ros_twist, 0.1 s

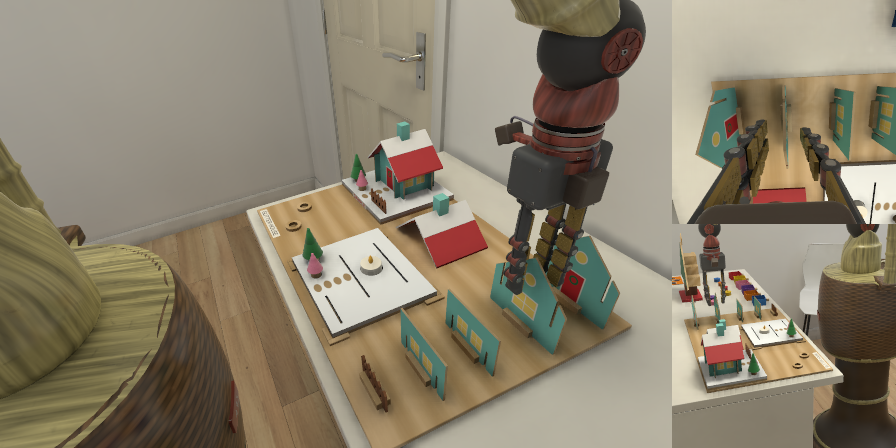R 619 31 106, 0 0 -100, -98 -22 0, 43. Camera 338 -312 475, 8 82 -57, 98 -17 -11

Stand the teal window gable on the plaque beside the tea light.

twist: {linear: {x: -0.010, y: -0.009, z: 0.001}, angular: {x: -0.01, y: 0.01, z: 0.04}}
gripper: {position: 0.023}
